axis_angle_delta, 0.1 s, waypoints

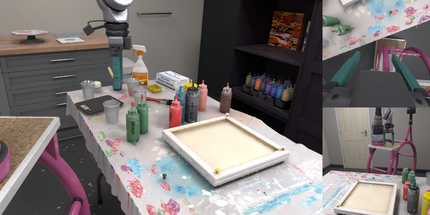R 500 261 333, 0 0 -100, 0 -100 0, 80. Camera 595 -552 597, 5 91 -40, 100 -4 3

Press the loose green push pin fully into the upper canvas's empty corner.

stay
